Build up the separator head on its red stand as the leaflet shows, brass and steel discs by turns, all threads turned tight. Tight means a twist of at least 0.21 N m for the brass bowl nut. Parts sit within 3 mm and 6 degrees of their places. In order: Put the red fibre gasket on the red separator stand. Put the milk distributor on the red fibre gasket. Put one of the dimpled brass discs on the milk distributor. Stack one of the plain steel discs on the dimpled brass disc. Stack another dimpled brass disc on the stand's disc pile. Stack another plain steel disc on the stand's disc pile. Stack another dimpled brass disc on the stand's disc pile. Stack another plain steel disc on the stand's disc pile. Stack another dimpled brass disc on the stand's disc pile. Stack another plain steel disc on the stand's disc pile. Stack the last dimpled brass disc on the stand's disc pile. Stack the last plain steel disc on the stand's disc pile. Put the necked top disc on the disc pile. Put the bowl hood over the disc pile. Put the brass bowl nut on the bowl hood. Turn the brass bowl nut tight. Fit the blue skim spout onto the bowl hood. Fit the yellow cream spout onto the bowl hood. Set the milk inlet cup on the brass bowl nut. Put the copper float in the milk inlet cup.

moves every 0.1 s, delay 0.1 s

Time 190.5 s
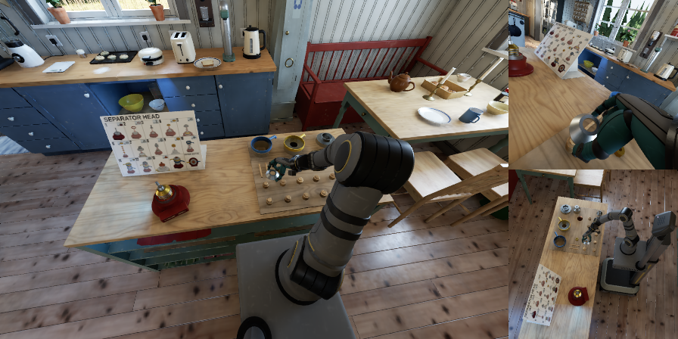C552 R518647360459590484451493587035t513507604i513571605m505536560e548550294 E492552

R429487497501491501500
R429487496501492501500
R429488495501492501500
R429488494501492502500
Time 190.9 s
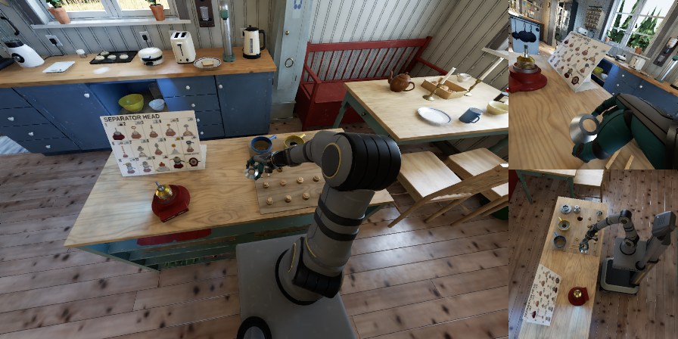C552 R495643358460590481442492581035t513507604i513571605m505536560e542549293 E492552

R429489493502492502500
R429489493502492501500
R429489492502491501500
R428489491501491501500t501503500i499497500m500500499
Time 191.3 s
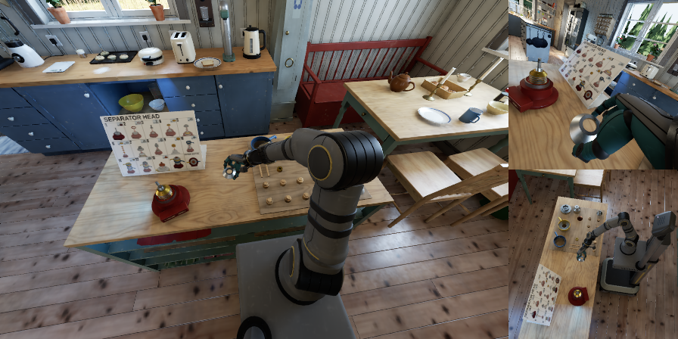C552 R472639356461590479435490576035t513507604i513571605m505536560e537549295 E492552

R429489489501491501500
R429490488501492502500
R430490487502492502500
R430491487502492502500
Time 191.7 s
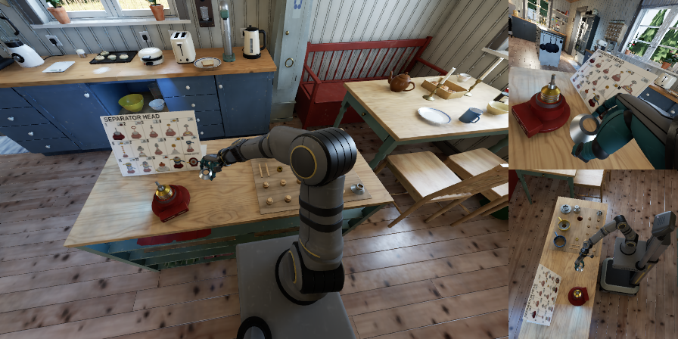C552 R449636352463590476428489569035t514507604i512572605m505536559e530552299 E492552

R430492486502492501500
R429493485501492501500
R430495485501492501500
R432497484501492501500
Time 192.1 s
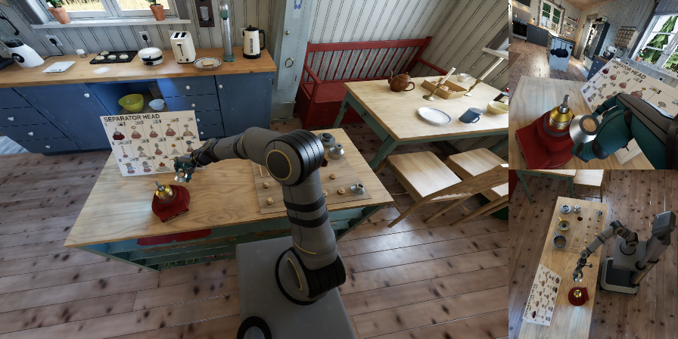C552 R426634347464590474422487561034t514507604i512572605m505536559e520556303 E492552

R440501485502493501500
R451505487502494501500
R467511492501496501500
R483518496
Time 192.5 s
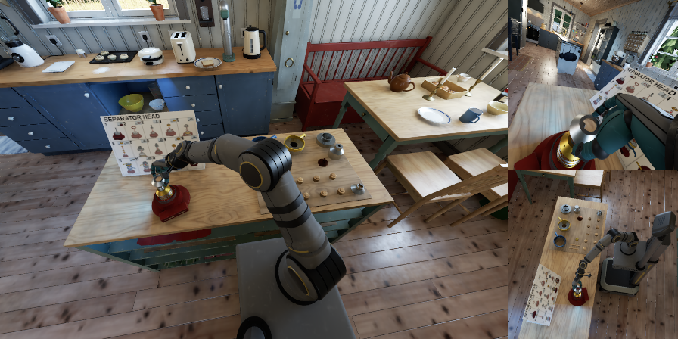C552 R407634342466590472417486555034t514507604i512572605m505536559e507563304 E492552

R494525499
R499531500
R501529501
R501519501
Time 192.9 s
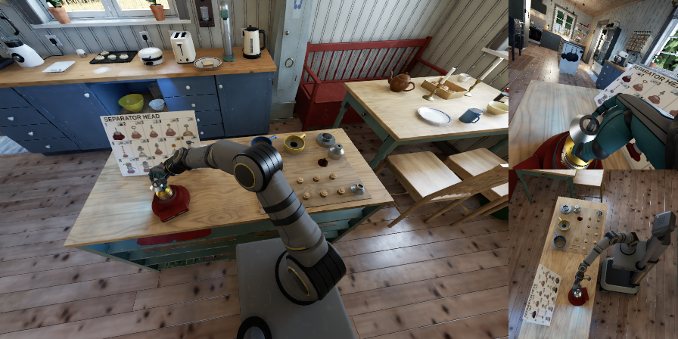C552 R404642341466590472417486554034t514507604i512572605m505536559e503569307 E492552

Rt499503500i501497500
hold
hold
hold
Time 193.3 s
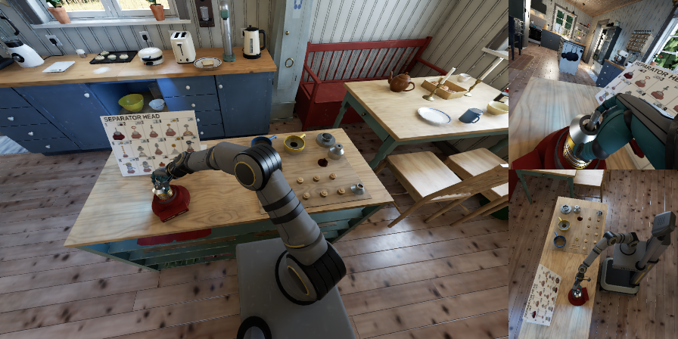C552 R404646342466590472417485554034t513507604i513571605m505536559e503571309 E492552

hold
hold
hold
hold
R502499500
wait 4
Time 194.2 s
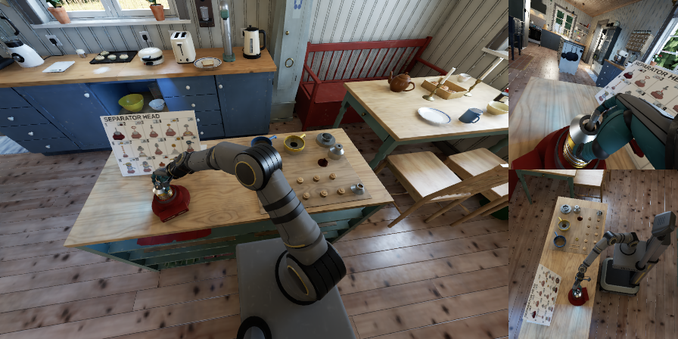C552 R404646342466590472417485554034t513507604i513571605m505536559e503571309 E492552

R502500501
R502501502
hold
R501501502
R501502501
R501502501
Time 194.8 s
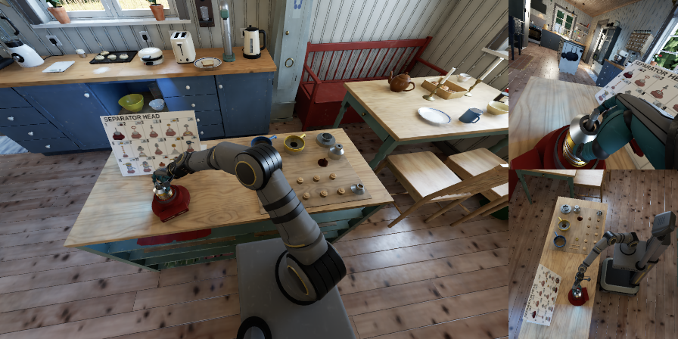C552 R405646342466590472417485554034t513507604i513571605m505536559e503572309 E492552

R500502501
R500502501
R500502501499500499500
R500503501498500497500
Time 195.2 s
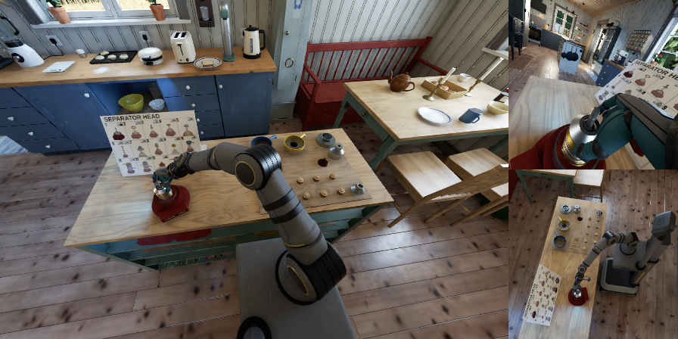C552 R404647342466590472417485554034t513507604i513571605m505536559e503572310 E492552

R500504500495500493500
R500505501493500490500
R501504500494500491500
R501504501497500494500
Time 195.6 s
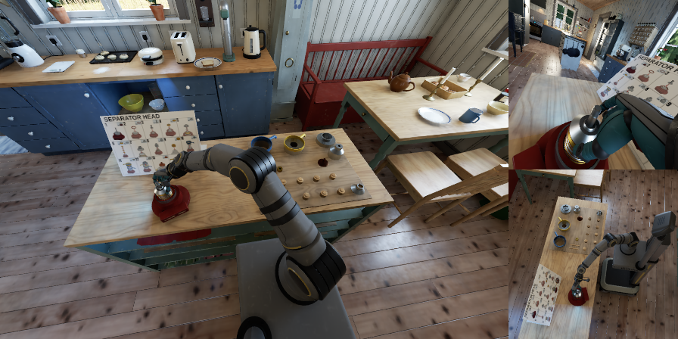C552 R404649342471590468416492554034t513507604i513571605m505536559e499573307 E492552

hold
hold
R501500500
hold
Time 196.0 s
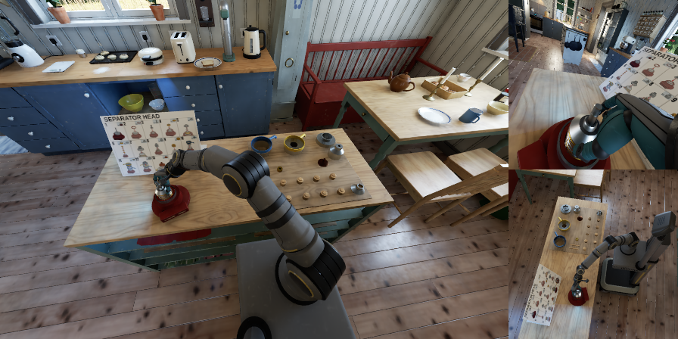C552 R404650342476591465416498554034t513507604i513571605m505536559e496574306 E492552

hold
Rt501501500i500498500
Rt501500500i500499500
Rt500499500i500501500
Rt499498500i500502500
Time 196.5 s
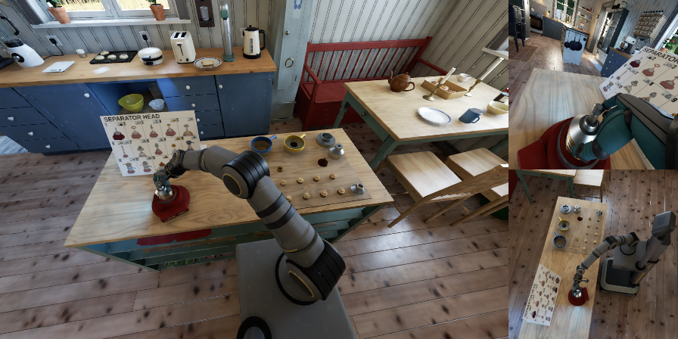C552 R404650342476591465416498554035t513506604i513572605m505536559e496574306 E492552

Rt499498500i500503500
Rt500497500i500503500
Rt500496500i500505500m500500501
Rm500500502
Ri500502500m500500503
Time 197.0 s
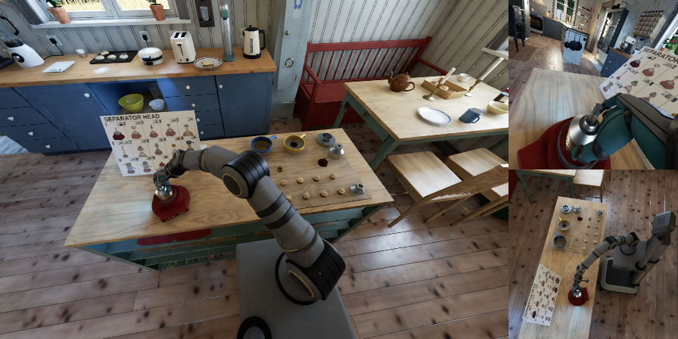C552 R404650342476591465416498554042t513502604i513577605m505536559e496574306 E492552

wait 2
Rm500500501
R501496500
R501491500
R501483500
R501477500
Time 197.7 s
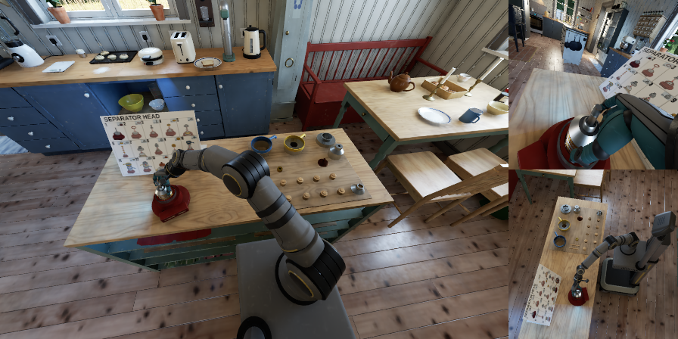C552 R404649342476591465416498554044t513501604i513578605m505536562e497574305 E492552

R501470500
R501464500
R501462500
R501465500
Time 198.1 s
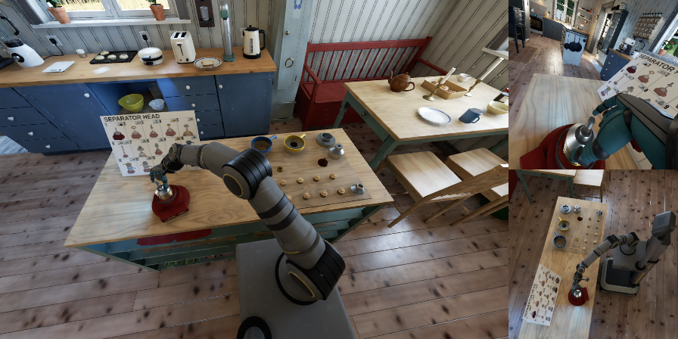C552 R404641342476591466416498554044t513501604i513578605m505536562e498570303 E492552

R501473501
R501484501
hold
hold
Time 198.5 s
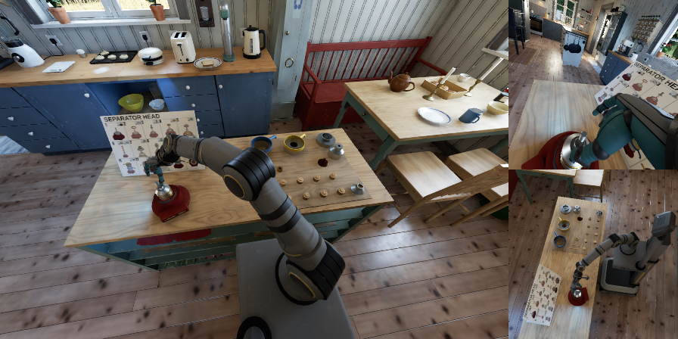C552 R404632342476591466416498554044t513501604i513578605m505536562e499567301 E492552

hold
hold
Rt500499500i501502500m500500503
Rt500495500i503506500m499502517
Rt500492500i505509500m499519536
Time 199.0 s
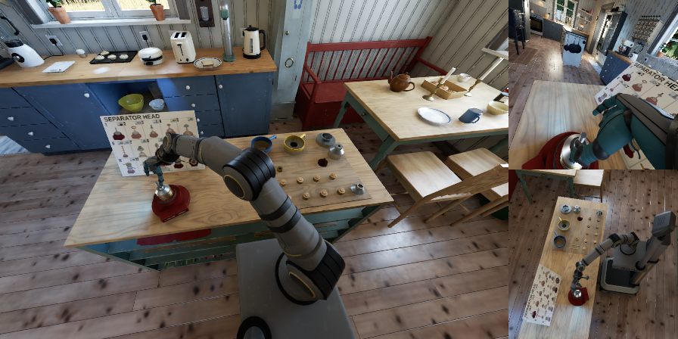C552 R405631342476591465416498554045t513500604i513579605m505536565e499567301 E492552

Rt500491499i505506500m500547537
Rt500494499i504505499m501545523
Rm501530507
Rm501515500
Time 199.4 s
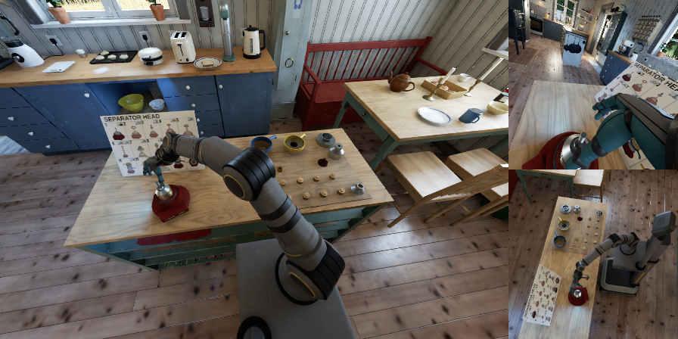C552 R405631342476591465416498554081t513490604i519588605m505579606e499567301 E492552

Ri501501500
R502499500t500502501i501497501m500498499
R509497502t500507501i500491501m500490500
R519496505500501499500t500512501i500487501m500489500e508489495
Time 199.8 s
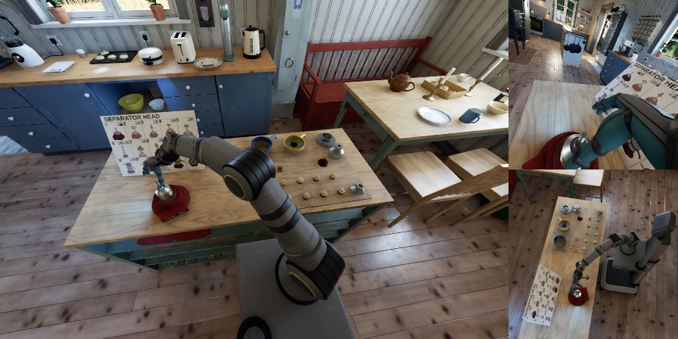C552 R405631342476591465416498554081t513491604i520587605m505585605e499567301 E492552

R536496509501503498500t500511501i500489500m500488500
R551498513502504497500t500509500i500490499m500488499
R563501516503504497500t500505499i500490500m500489500
R569504516502504497500t500503498i500496500m500495500
